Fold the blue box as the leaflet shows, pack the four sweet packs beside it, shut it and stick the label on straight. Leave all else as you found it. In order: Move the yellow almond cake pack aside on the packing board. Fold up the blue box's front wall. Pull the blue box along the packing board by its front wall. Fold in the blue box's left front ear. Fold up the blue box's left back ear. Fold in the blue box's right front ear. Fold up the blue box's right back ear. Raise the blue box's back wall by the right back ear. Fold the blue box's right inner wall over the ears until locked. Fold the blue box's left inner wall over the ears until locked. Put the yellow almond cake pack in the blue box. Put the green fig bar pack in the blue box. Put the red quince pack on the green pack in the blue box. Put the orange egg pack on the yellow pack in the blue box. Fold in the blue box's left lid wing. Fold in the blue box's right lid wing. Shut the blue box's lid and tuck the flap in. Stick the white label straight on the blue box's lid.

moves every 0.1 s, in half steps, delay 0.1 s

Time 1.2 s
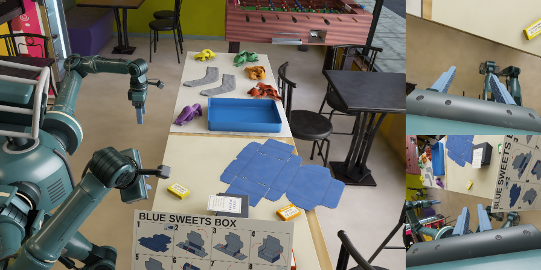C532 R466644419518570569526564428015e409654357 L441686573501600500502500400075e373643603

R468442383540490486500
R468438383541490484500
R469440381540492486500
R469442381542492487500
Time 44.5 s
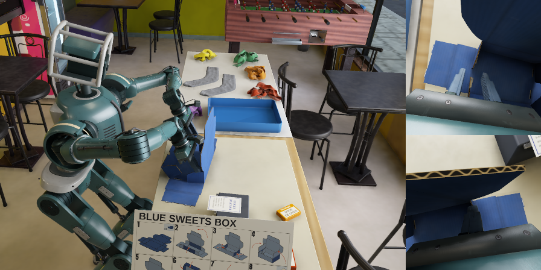C532 R500721531545589491478501402000e452650469 L497719588548587490480500402036e464679668

hold
hold
L498500499
hold
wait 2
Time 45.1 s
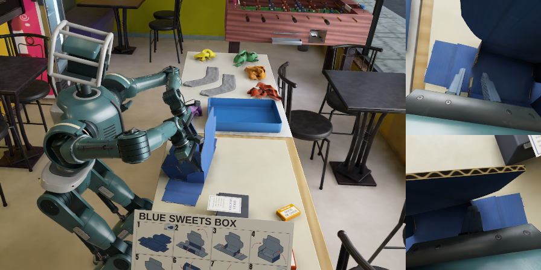C532 R500721531545589491478501402000e452650469 L497719588547588490479500402036e464679668

R486522504 L501532498497500489500
R492518502 L501562498495502476500
R496512502 L500578500494502471500
R500506500 L503568499494502474488
R502506501 L520544493496502484500
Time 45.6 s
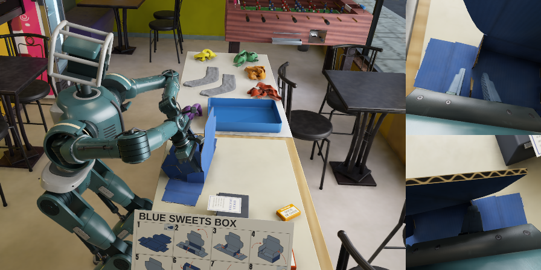C532 R500721531543590491479500402000e452650469 L497731588560579487478500402036e461688670

L539518488498500492478e510506487
L549516487
L545524486502500501483
L528526491
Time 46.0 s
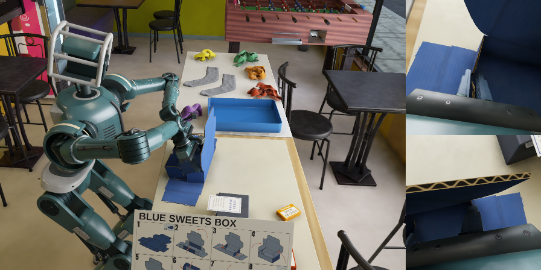C532 R500721531542590491479500402000e452650469 L504734585564575485478500403009e463689668

L513522494
L509522496
L512524495
hold
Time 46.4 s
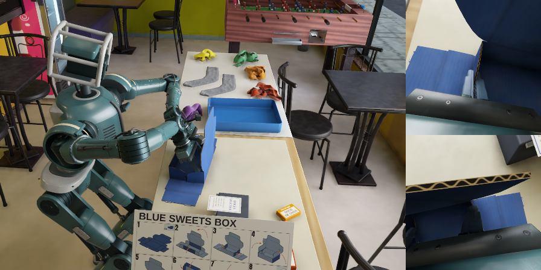C532 R500721531542590491479500402000e452651469 L506735585563576486477500403003e464689667

R500506500499500502500
hold
hold
R481498473503500515500 L512526495
R458492444506500529500
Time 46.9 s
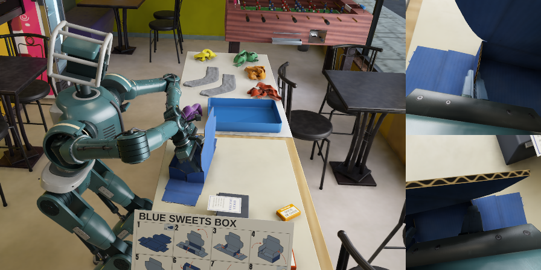C532 R498721529539592491479500402000e451651467 L506735585563576486477500403003e464689667

R452492419506500529500 L512528495
R453504409504500525500e441508422
R459520403504500525500
R465534404505500528500
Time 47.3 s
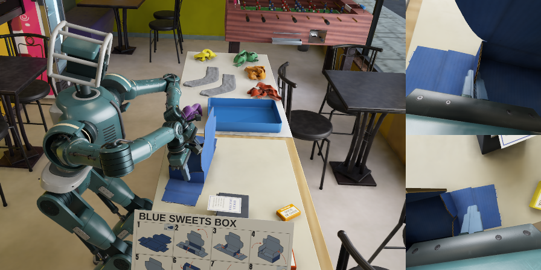C532 R489720514523597495479500402000e443652455 L506735585563576486477500403003e464689667

R469550409506500533500
R476556417506502533500
R486542448503500523500
hold
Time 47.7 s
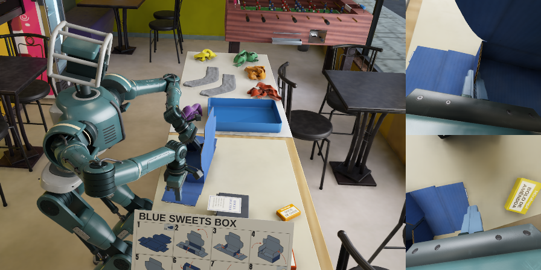C532 R481731496501600500479500402000e432661442 L506735585563576486478500403003e464689667

hold
R504502500
hold
hold
R503518502 L512526495
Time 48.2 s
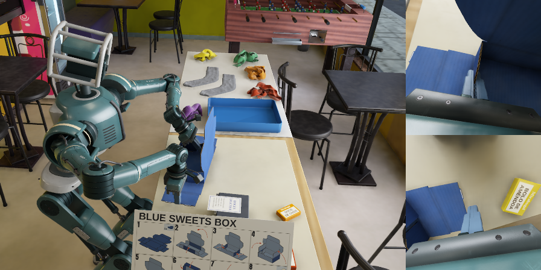C532 R481731496500600500479500402000e432661442 L506735585563576486478500403003e464689667

R503534506
R501542507497500501500e514508508
R502538508e516504512
R505526515499500502500
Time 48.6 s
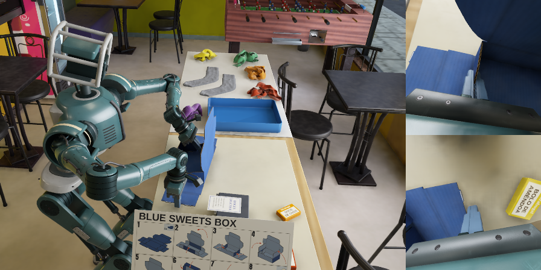C532 R481737497500600498479499402000e434662443 L506735585563576486478500403003e464689667

R508512523
R509498528
R507480527505500499500
R509464528513500498500
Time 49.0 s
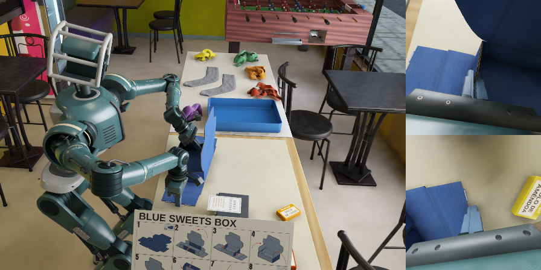C532 R482737499499600497479497402000e437662445 L506735585563576486478500403003e464689667

R510458538524500495500
R512462548539498492500
R512472551547498490540
R510498535529500494540
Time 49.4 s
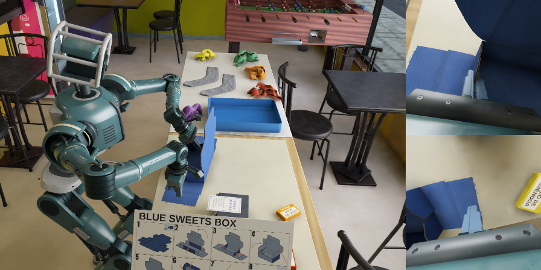C532 R483728506504598518480519404000e432663442 L506735585563576486478500403003e464689667

R507512511505500499540
R504514505496500502540
R504508500497500501537
hold
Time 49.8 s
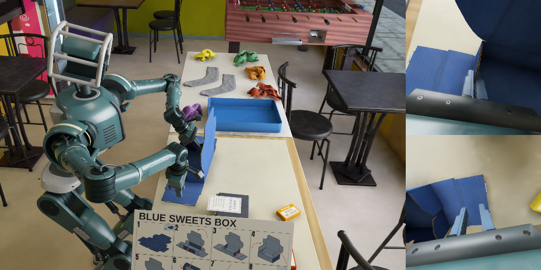C532 R483729508504598520479521404031e433664442 L506735585563576486478500403003e464689667

hold
hold
hold
R501506489496500502460
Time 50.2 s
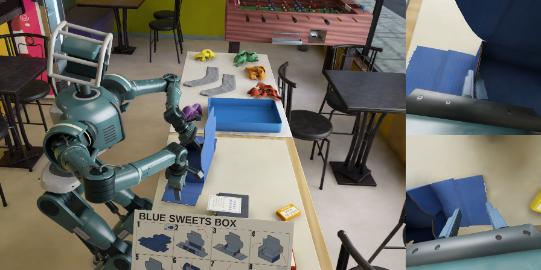C532 R483729508505598520479521404054e433664442 L506735585563576486478500403003e464689667

R499508481491500504460
R499508474489500503460e497490501
R499508477487500502460
R499510474487500502467
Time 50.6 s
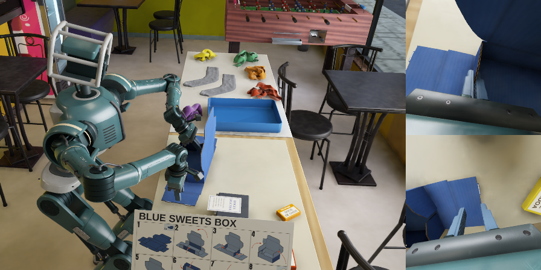C532 R483730504504599514479515403028e432663442 L506735585563576486478500403003e464689667

R499510474486500504500
R497516468484500504500
R495524468481500505500
R500536479486500504500
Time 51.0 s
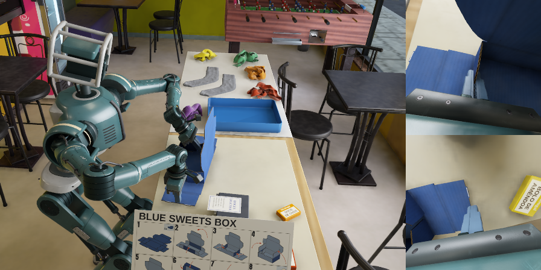C532 R481733498501600502479502402000e433662442 L506735585563576486478500403003e464689667

R502540497492500502500
R506528510
R505512515
R507512520
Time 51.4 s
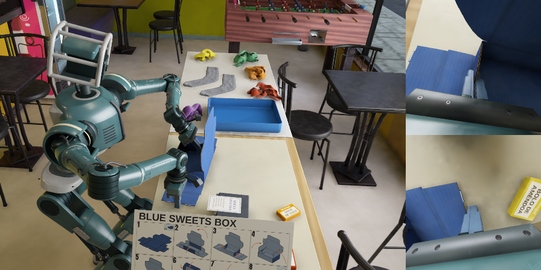C532 R481737497500600497479497402000e435663444 L506735585563576486478500403003e464689667

R507512525
hold
hold
R505512512504500500500
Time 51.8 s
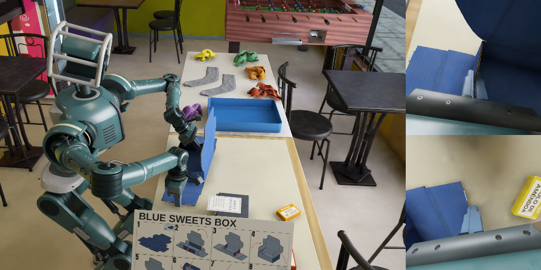C532 R482737499500600496479496402000e437663445 L506735585563576486478500403003e464689667

hold
R505510515
R506496517
R507478525507500499500e501486505
R509462533515500497500e492484498
R510458543526498494500
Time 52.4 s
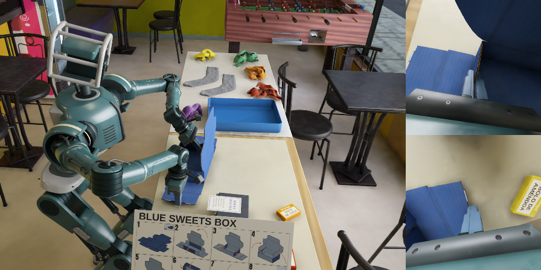C532 R482734500500600497479497402000e437662446 L506735585563576486478500403003e464689667

R513464546539498492500
R511476541544500491540
R507494520528502495540
R505512507504500500540
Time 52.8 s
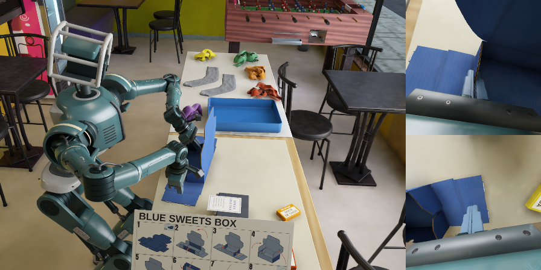C532 R483727507505598522480522405004e432663442 L506735585563576486478500403003e464689667

R505514503495500501540
R504508500497500501537
hold
hold
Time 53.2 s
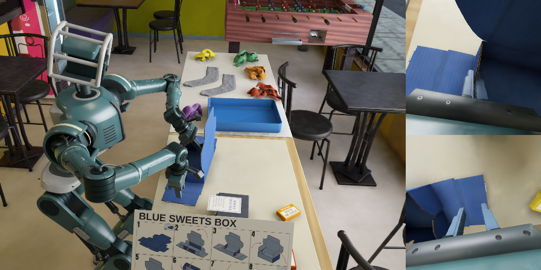C532 R483729508505598520480521404044e433663442 L506735585563576486478500403003e464689667

hold
hold
R501506489496500502460
R500508479492500502460
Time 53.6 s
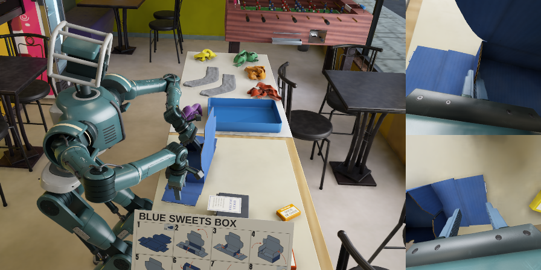C532 R483729508505598520480521404054e433663442 L506735585563576486478500403003e464689667

R499508474487500502460
R498508476487500502460
R498508476488500505463
R497510473488500505500
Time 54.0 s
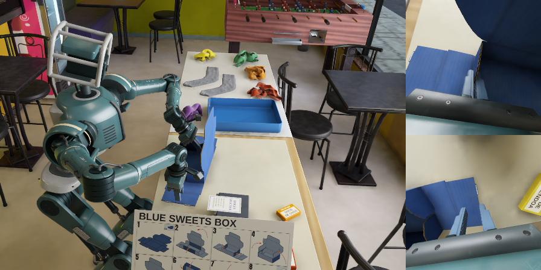C532 R482730503503599512479512403023e432663442 L506735585563576486478500403003e464689667

R497516468484500504500
R495522468482500503500e504494505
R500532479485500503500e511496509
R502538497492500502500e516502512
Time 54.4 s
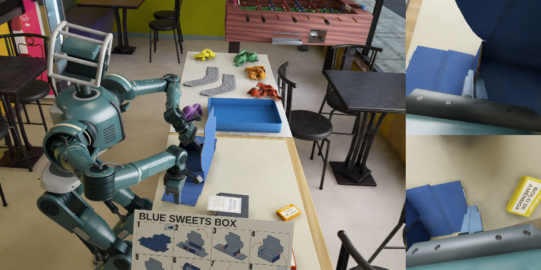C532 R481733497501600501479501402000e433662442 L506735585563576486478500403003e464689667

R506530510496500502500
R506514513
R506506517
R508506518
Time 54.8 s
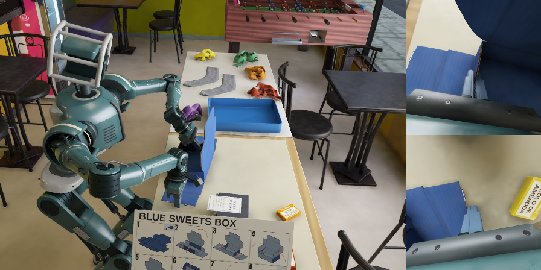C532 R481737498500600498479498402000e436662444 L506735585563576486478500403003e464689667

R505506515
hold
hold
R505502512
R505496515
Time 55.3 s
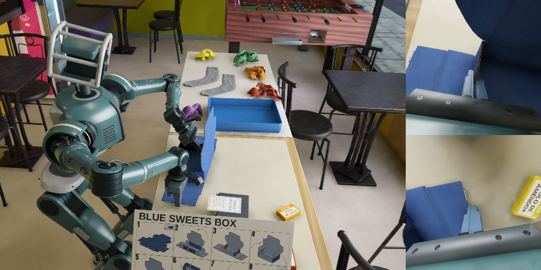C532 R481737499499600496479496402000e437662445 L506735585563576486478500403003e464689667

R507482520505500499500
R507468527511500497500
R510462535518498497500
R510464538526498494500
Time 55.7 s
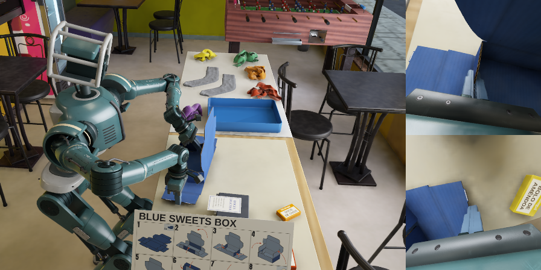C532 R482734500500600498478498402000e437661445 L506735585563576486478501403003e464689667

R510470531536500493500
R508478523541502493540
R507496516523500497540
R506514510502500501540
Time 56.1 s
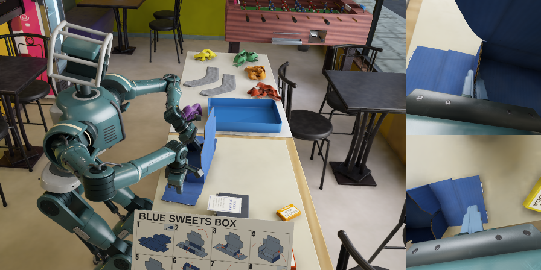C532 R483727507505597522479523405007e431664440 L506735585563576486478500403003e464689667

R504516505495500501540
R503510499497500501533
R504504498
hold
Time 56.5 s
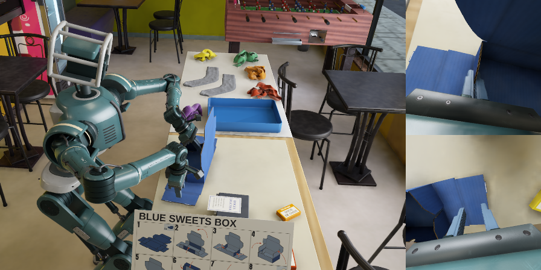C532 R483729508505598520479521404043e432664441 L506735585563576486478500403003e464689667

hold
hold
R501504487499500502460
R498504476499500502460
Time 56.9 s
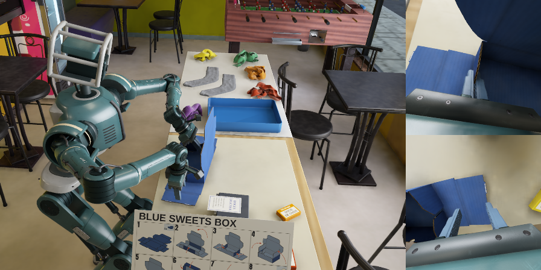C532 R483729508505598520480521404054e432664441 L506735585563576486478500403003e464689667

R497504468500500500460
R497504468500500500460e475500483 L511524497498500496500
R497504468500500500467e476498486 L511524497495500497500
R497508468 L513524498492500498500
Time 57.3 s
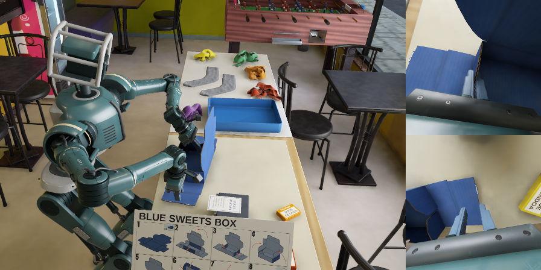C532 R482729502505598520480521404023e428665439 L506735585563576486478500403003e464689667

R497530473504500500500 L512522500489500499500
R499550477507500499500 L512522500488500500500
R501542487 L512522502489500499500
L512522502489500499500
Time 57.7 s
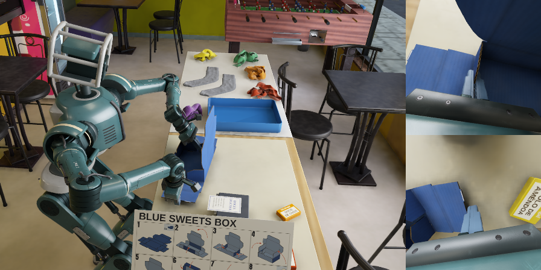C532 R481734497505597523480523405000e424668435 L506735585562576482478495403003e462689669

hold
hold
R503502499
hold
R502502504
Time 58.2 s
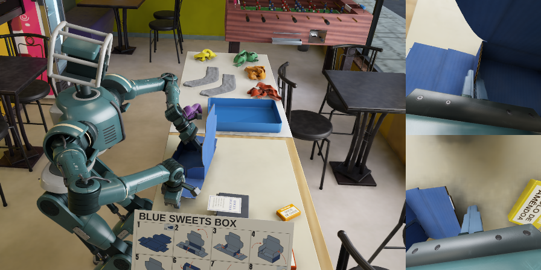C532 R481736496506597523480524405000e423668435 L506735585561576479478491403002e461690671

R507502520502500501500
R510500535504500500500
R510494538504500500500 L512522500505500496500
R508484530504500500500 L511524497507500495500
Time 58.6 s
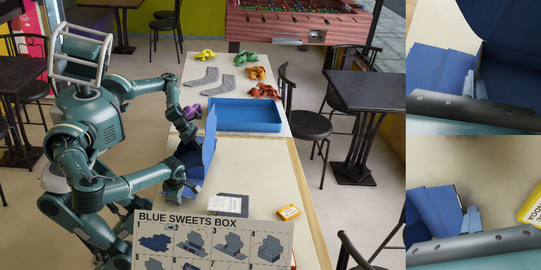C532 R482735501506597525479526406000e426668437 L506735585562576480478493403002e461690670

R508476534 L511524497510500494500
R510474535 L510524494507500495500
R509476533
R507478527497500501540e523478520
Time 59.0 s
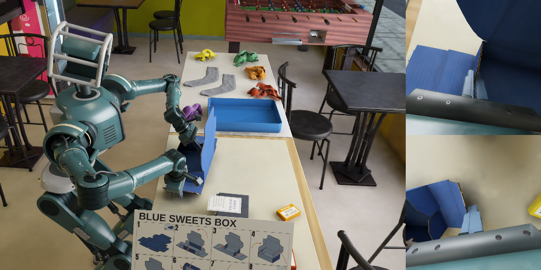C532 R483731506506596526480527406000e429667438 L506735584563576486478500402003e464690667

R505492512492500502540 L511524497499500497500
R503502499489500503540
R501506494492500502540
R504504498495500501534
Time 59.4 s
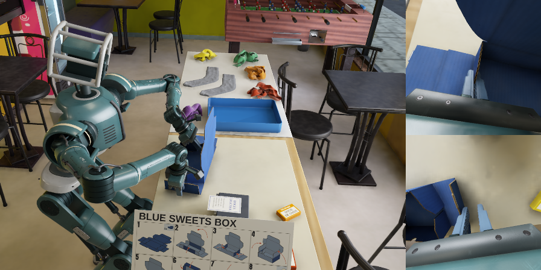C532 R483728508505598521479522405024e432663441 L506735584563576486478500402003e464690667

hold
R503504502500500500500
hold
hold
